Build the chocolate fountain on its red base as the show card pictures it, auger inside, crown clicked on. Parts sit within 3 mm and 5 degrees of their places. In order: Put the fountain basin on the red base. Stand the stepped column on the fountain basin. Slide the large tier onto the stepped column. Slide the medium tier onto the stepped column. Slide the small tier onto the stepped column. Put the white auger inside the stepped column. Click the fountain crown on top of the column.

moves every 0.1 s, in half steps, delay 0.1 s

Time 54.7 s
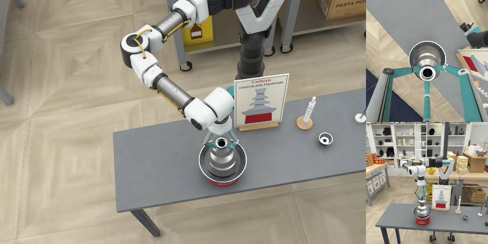C561 R497809393501600500587500549037t500477699i522513699m478513699e430734451

R502528504
R502518504
R501508502
R501502502i477489492m522491493
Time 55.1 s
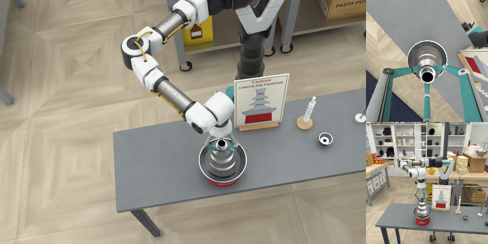C561 R497813393501600500587500549037t500477699i522513699m478513699e430735451

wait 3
Rt500510498i483492495m516492495
R502496504t500503500i494497499m506497499
R502494504t500499500i501500500m499500500
R502492504t500499500i501501500m499501500
R502480504t500498500i501501500m499501500e501486502
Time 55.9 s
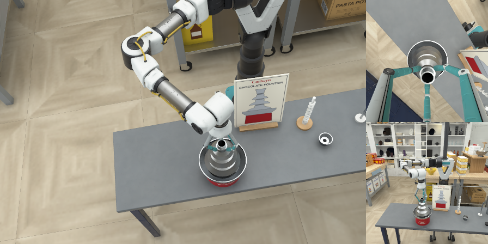C561 R497814393501600500587500549041t500475699i523514699m476514699e430736451

R504462503t500498500i502501500m499501500e503482501
R504438503t500495500i504502500m497502500
R507420505t500495500
R521418512t500496500i502500500m497501500
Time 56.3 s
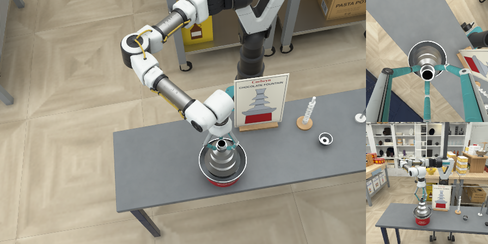C561 R497809393501600500587500549046t500472699i526516699m475516699e430733451

R543422524t500498500m499500500
R573438540
R596448551t500499500
R612464562
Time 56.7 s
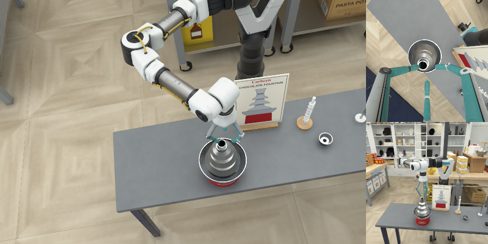C561 R505795396501600499587500549051t500468699i528516699m472517699e434727449

R618474565e554474465
R619486567e560474464
R620496569
R622504568
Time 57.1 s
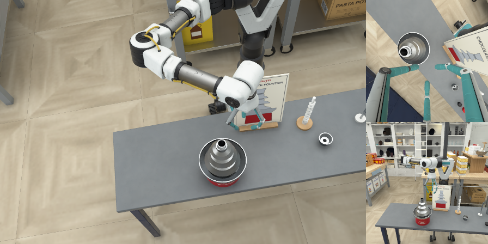C561 R522791405500600499587500549052t500468699i528516699m472517699e442723444

R622510568
R619514567
R619518567
R619520567e595490467
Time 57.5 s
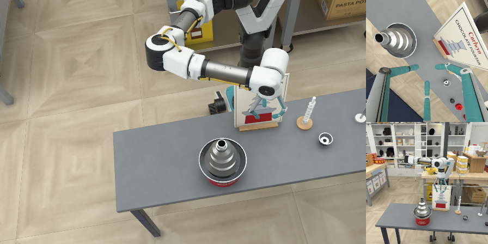C561 R545793418500600500587500549052t500468699i528516699m472517699e460720435

R619522567
R619524567
R616526566
R616530566
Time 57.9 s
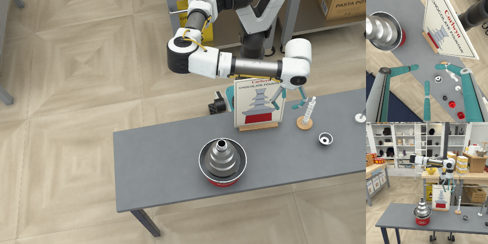C561 R565797428500600500587500549052t500468699i528516699m472517699e479719430

R615534564
R613540563
R607546561
R590554552
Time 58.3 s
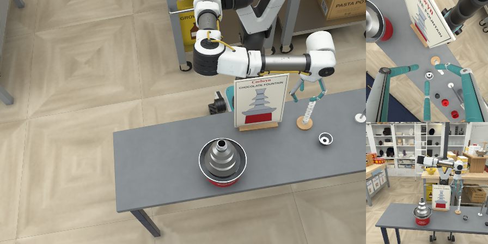C561 R582803437500600500587500549052t500468699i528516699m472517699e494720428

R568556540
R541552525
R519542513
R507526505
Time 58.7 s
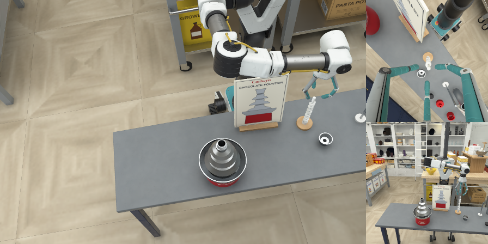C561 R595812444500600500587500549052t500468699i528516699m472517699e508725428

R502514504
hold
hold
hold
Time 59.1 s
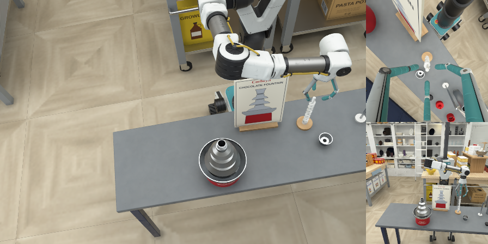C561 R595816445501600500587500549052t500468699i528516699m472517699e509727428

hold
hold
hold
R503500501
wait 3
R502514504t500502500i498499500m502498500
R502528504501502502500t500508500i493496500m507495500
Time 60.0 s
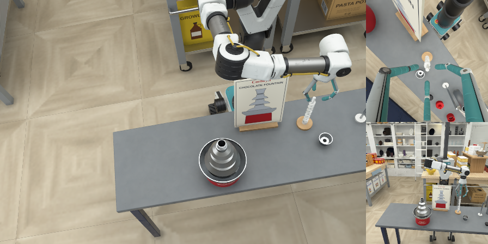C561 R595816445501600500587500549051t500468699i527516699m473516699e510727428

R502536504t500511500i490494500m510494500
R502532504t500511500i490494500m510494500
R502522504t500511500i490494500m510494500
R502514504t500511500i490494500m510494500
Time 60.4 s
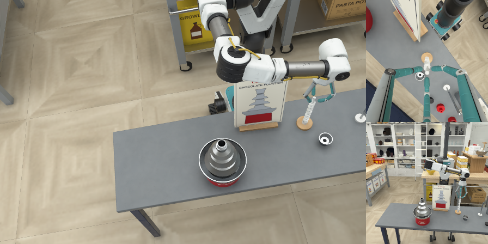C561 R595822445500600500588500548026t500481699i517510699m483510700e510730427

Rt500503500i496498499m504498499
Rt500507498i490495497m510495497
Rt500499500i499500500m501500500
Rt500504499i495497499m505497499
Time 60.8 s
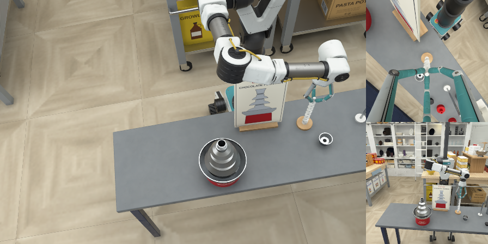C561 R595823445500600500588500548009t500489699i509505699m491505699e511731427

Rt500508497i490494496m510494496
Rt500511496i487492494m513492494
Rt500510497
hold
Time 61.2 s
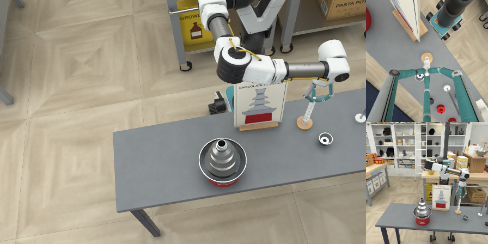C561 R595823445500600500588500548007t500489698i508505699m492505699e511731427

R502490504i487493495m512493495
R502474504
R496452500
R484430494
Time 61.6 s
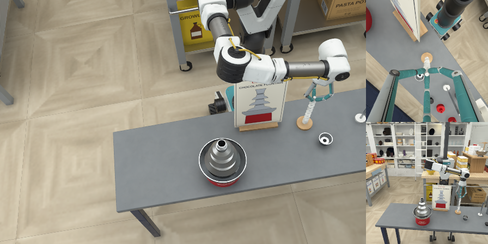C561 R595821445500600500588500548007t500490699i508505699m492505699e511730427

R465412483
R443404470
R424400461e408450507
R411400454e399452511
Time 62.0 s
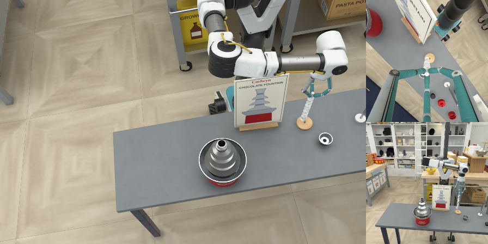C561 R587805440500600500588500548007t500490699i508505699m492505699e499721428

R409402453
R405404450
R405406450
R405406450
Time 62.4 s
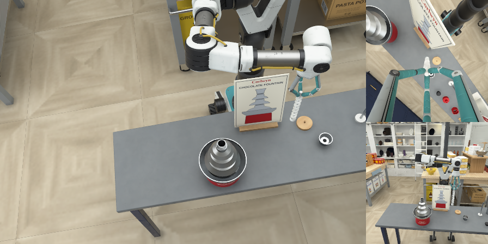C561 R573791433501600500588499548007t500490699i508505699m492505699e486716430

R405406450
R404408449
R402410449
R403408447
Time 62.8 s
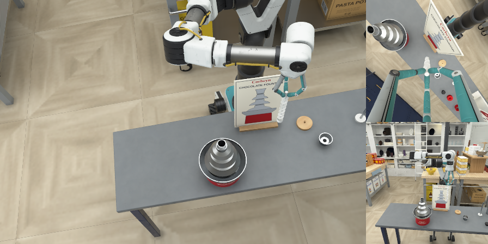C561 R554773422501600500588499548007t500490699i508505699m492505699e467711436

R401410448
R401412448
R397418448
R396422446e444476540
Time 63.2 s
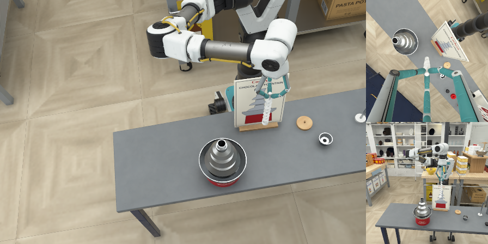C561 R537759413501600500588499548007t500490699i508505699m492505699e456709441

R391430444e446472544
R387438441e449468547
R385452440e452478543
R382472439e453494536
